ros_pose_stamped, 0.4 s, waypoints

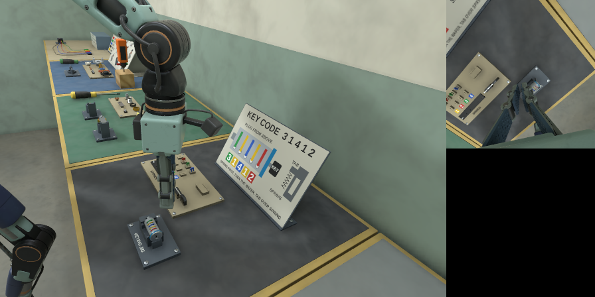R 630 -125 91, 0 -1 -100, -1 -100 1, 8. Camera 698 -536 437, 7 87 -49, 100 -3 9
pose: {position: {x: 0.6305, y: -0.1250, z: 0.0911}, orientation: {x: 1.000, y: -0.007, z: 0.002, w: 0.005}}
gripper: {position: 0.0080}

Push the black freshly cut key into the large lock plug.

pose: {position: {x: 0.6443, y: -0.0857, z: 0.0864}, orientation: {x: 0.974, y: -0.228, z: 0.001, w: 0.002}}
gripper: {position: 0.0090}
